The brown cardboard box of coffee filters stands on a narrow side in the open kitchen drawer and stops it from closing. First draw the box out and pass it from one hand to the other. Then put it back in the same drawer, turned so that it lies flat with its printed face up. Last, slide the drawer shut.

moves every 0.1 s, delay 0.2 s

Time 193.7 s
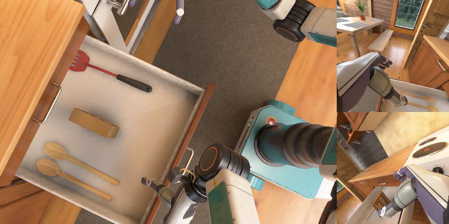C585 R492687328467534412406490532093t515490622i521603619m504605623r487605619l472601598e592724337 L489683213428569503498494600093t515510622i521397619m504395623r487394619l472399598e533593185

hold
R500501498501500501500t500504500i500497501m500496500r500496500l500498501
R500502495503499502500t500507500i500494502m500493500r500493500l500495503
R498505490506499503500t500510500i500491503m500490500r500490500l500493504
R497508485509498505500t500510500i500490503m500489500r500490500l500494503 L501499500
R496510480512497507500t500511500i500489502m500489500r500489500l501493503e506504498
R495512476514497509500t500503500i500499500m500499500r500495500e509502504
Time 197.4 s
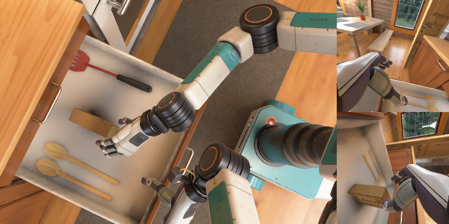C585 R466722254438574525454491412062t515509622i521586623m504586623r488587620l472587605e560703322 L489683213428569503498494600093t515510622i521397619m504395623r487394619l472399598e533593185

R499502498503499501500e495492501
Re498496501
hold
hold
R498503502
R495508503
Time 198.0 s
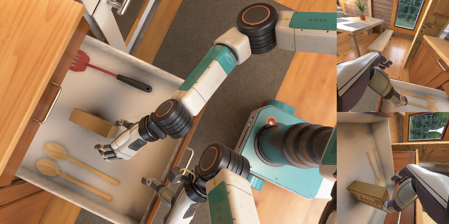C585 R464724253434569531458500409062t515509622i521586623m504586623r488587620l472587605e557699321 L489683213428569503498494600093t515510622i521397619m504395623r487394619l472399598e533593185

R491515505
R487520508e495492502
R484523509e491483503
R481522511501500500500t500503500i500501500m500498500r500499500l500505499e490482499
R482520509t500506500i500498500m500495500r500495500l500502500e490485495
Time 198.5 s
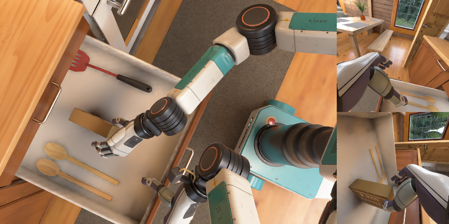C585 R460731255434569530458500409062t515509622i521586623m504586623r488587620l472587605e557698321 L489683213428569503498494600093t515510622i521397619m504395623r487394619l472399598e533593185

R485516508t500509500i500494500m500491500r500492500l500498501e492488494
R489510506t500510500i500491500m500490500r500490500l500492502
R494505503i500491500m500489500r500489500l500490503
R498503501i500492500m500489500r500489500l500491502
Rt500503500i500492500r500489500l500493501
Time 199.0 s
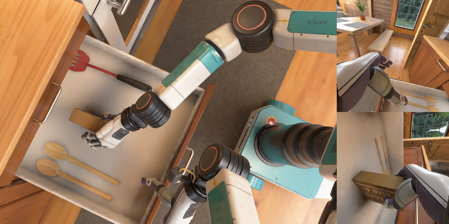C585 R451740260434569531458501409046t515518622i521580623m504578623r488579620l472586605e552691318 L489683213428569503498494600093t515510622i521397619m504395623r487394619l472399598e533593185

Rt500491500i500491500m500501500r500499500l500492501
Ri500492499l500491501
Rt501504499i500496500m500495499r500498499l500490501
Rt501515497i500494498m500492498l501491500
R501498500499500500500t502522496i500491498m500490498 L500500499t500498500i500501501m500502500r500502500l500501501
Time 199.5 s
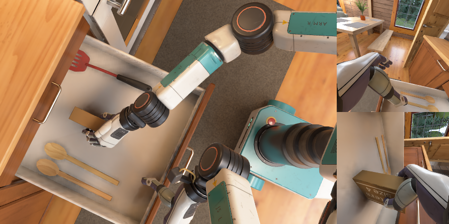C585 R450741260435569531458501409041t515513623i521568623m504572623r488570620l472573608e552691318 L489683213428569503498494600093t515510622i521397619m504395623r487394619l472399598e533593185

R501495499498500501500t501519496i499487497r500498500 L497501499501501500500t500495500i500504501m500505500r500505500l500503502e498505493
R502490499497501502500t501519496i499486497m500493498l500497500 L494503498501503500500t500492500i500508502m500508500r500508500l500506503e496511485
R505484498493503503500r500498500l500499500 L489507496502506500500t500490500i500509503m500510500r500510500l500507504e494518475
R507479498489505503500t500519495l500498500 L485510495504508500500t500489500m500511500r500511500l501508504e495523468
R507477499487507502500r500498500 L480512493505510501500t500489500i500506502m500511500r500511500l501507503e499523465
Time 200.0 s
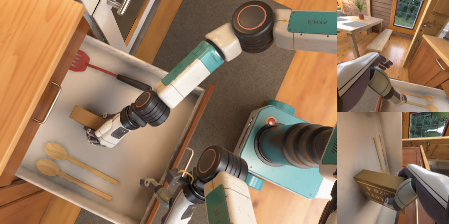C585 R450739260434569530457497410034t516517622i521567623m504567623r487567619l472564608e553692319 L488684213428569505500493600090t515505622i521401620m504400623r488400620l472402600e532595181

R507479498485508500500 L476513492505512501500t500496500i500507501m500505500r500504500l500503501e504522466
R507482498484508498500 L474512493505514501500t500498500i500505501m500505500r500504500l500504501
R507484498483508497500 L475510493506515502500t500499500i500504500l500503501e512513472
R506486499483508496500t499520495r500498499 L476507493506514502500t500498500i500503500r500503500e514504480
R505487499484507495500 L477504493505514501500t500497500e514500486
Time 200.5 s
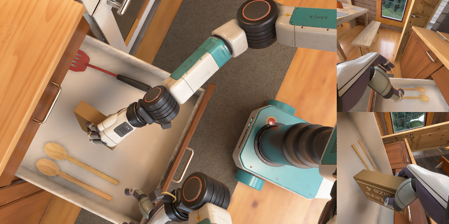C585 R454730259436574521447477418034t516517622i521566623m504566623r487565619l472563608e558698324 L477691210430568523518486597067t515493622i521411623m504412623r488412620l472410604e533608163

R505489499484507495500 L477503494505514502500i500502500m500501500e513498489
R505489499484507495500 L479501494505514502500t500492499i500505500m500503499e511497492
R505491499484507494500 L481499495504515502500t500501500i500501500m500500499e510497494
R504490499484507493500 L482498496504515503500t500501500i500499500m500499500e508499494
R504491498484506493500 L483498496504514502500e506502494
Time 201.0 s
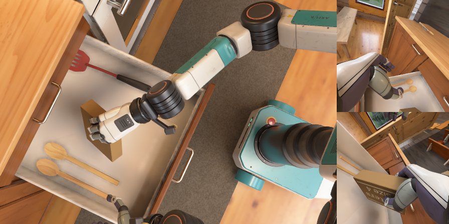C585 R457723257445583504433459438034t515517622i521566623m504566623r487565619l472563608e561704324 L464694208438562548545477586060t515490622i521415623m504415623r488415620l472413605e540608155

R504491499484506493500 L485497497504514502500e505504493
R504492500484507493500 L486495498504514503500e504508491
R503491500485507493500 L487496499504514503500e503512488
R503492499484506492500 L489496500504514503500e503516486
R503492499484506492500 L490495500504514504500e503520484
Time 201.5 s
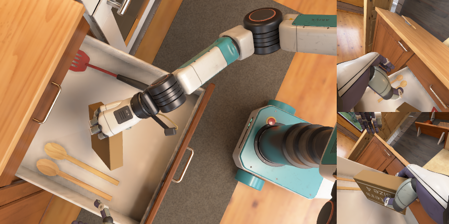C585 R460718256457588481419453464034t515517622i521566623m504566623r487565619l472563608e564708322 L454693207454554571570473566060t515490622i521415623m504415623r488415620l472413605e543610151

R502492499485506493500 L491496501504514504500e503524483
R501493499485506493500t498520495i500488497r500499500 L492496502504514504500e502528483
R501493500484506492500e501502499 L493497503503514504500
R501492500484505491500e499497505 L494496504503515504500
R501492500484505492500e499498503 L495497504503515504500
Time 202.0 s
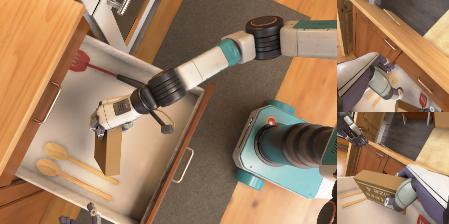C585 R461714255466585459410459488034t515517622i521566623m503566623r487565619l472563608e565711319 L449691207473546585587474542060t515490622i521415623m504415623r488415620l472413605e545622143

R500492500484505492500e500501499 L496498504504514504500e500543488
R500492499484505491500e498497502 L498499506504514504500e499548491
R499491499485505491500e497496503 L498499507503514504500e498554494
R498490500485505491500e498498498 L498499507503514505500e498568499
R497490500484505491500e497497500 L499502506503514505500e496571506
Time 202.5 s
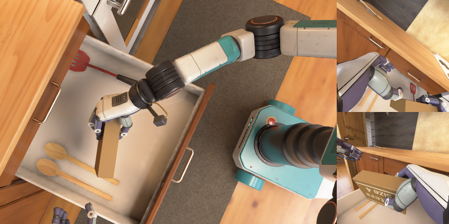C585 R462709254475573437404474508034t514516622i521566623m504566623r487566619l472564608e565710320 L447689210495539592597479514060t515490622i521415623m504415623r488415620l472413605e545645136

R496490499484504491500e496493503 L500504506503513504500e492556513
R495489500485503491500e494490505 L501503509503513504500
R495489499486503492500t500520496e494489505 L501502508503512504500
R495491499488503493500e495493502 L501502506502510503500
R496493500492502495500 L502501504501506502500
